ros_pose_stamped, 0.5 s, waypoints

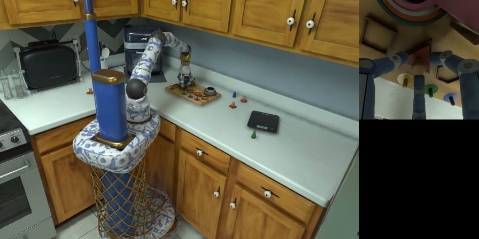R 621 -48 61, -1 0 -100, -37 -93 0, 34, tips 0 -26 146, 21 12 147, -22 13 147. Base. Camera -1049 -700 795, 81 32 -50, 40 -92 4
pose: {position: {x: 0.6206, y: -0.0480, z: 0.0615}, orientation: {x: -0.983, y: 0.186, z: 0.006, w: 0.000}}
gripper: {position: 0.0344}
thumb: {thumb_x: 0.0000, thumb_y: -0.0260, thumb_z: 0.1465}
index: {index_x: 0.0211, index_y: 0.0122, index_z: 0.1466}
middle: {middle_x: -0.0218, middle_y: 0.0127, middle_z: 0.1466}
base: {forward: 0.0000, left: 0.0000, turn_left: 0.000}

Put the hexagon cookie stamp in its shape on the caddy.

pose: {position: {x: 0.6209, y: -0.0560, z: 0.0811}, orientation: {x: -0.984, y: 0.179, z: 0.009, w: -0.001}}
gripper: {position: 0.0361}
thumb: {thumb_x: 0.0000, thumb_y: -0.0256, thumb_z: 0.1465}
index: {index_x: 0.0230, index_y: 0.0131, index_z: 0.1469}
middle: {middle_x: -0.0227, middle_y: 0.0130, middle_z: 0.1469}
base: {forward: 0.0000, left: 0.0000, turn_left: 0.001}
